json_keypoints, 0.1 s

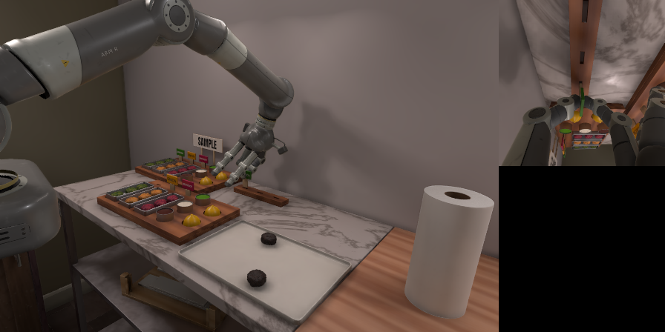R 736 150 72, -11 33 -94, -98 -19 4, 0, tips 0 -13 175, 30 119 162, 0 9 177, -30 119 162. Base. Camera 85 -621 392, 63 73 -28, 76 -65 3
{"arm": {"points": [749.2, 110.5, 184.7, 746.2, 151.9, 71.6, 726.6, 148.1, 72.5], "thumb": [0.0, -12.8, 174.9], "index": [30.3, 118.7, 162.3], "middle": [0.0, 8.7, 177.3], "ring": [-30.3, 119.1, 161.9]}, "base": [0.0, 0.0, 0.000]}

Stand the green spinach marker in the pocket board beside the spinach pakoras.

{"arm": {"points": [743.4, 114.7, 212.5, 740.3, 156.2, 99.5, 720.7, 152.3, 100.4], "thumb": [0.0, 10.1, 162.6], "index": [30.3, 109.7, 168.3], "middle": [0.0, -27.8, 154.9], "ring": [-30.3, 111.1, 167.9]}, "base": [0.2, 0.0, 0.000]}
